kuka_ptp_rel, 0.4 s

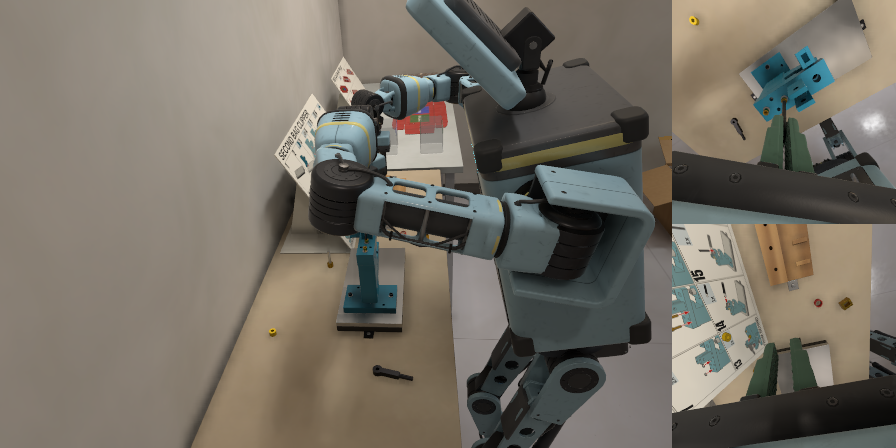R joints 96 80 -82 118 -90 92 -52, 367 -409 222, 0 0 -100, -100 0 0, 16. L joints 114 2 -89 96 -77 91 -133, 354 -72 293, -1 1 -100, -72 -69 0, 5. Torso joints 500. Base. Camera 216 900 851, 18 -84 -52, -98 -14 -11

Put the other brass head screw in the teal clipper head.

R: PTP_REL {A1 0.05, A2 0.04, A3 0.05, A4 0.08, A5 0.02, A6 0.04, A7 0.04}
L: PTP_REL {A1 3.02, A2 0.17, A3 -3.06, A4 0.29, A5 2.72, A6 -3.42, A7 43.58}
L: GRIP(0.3)
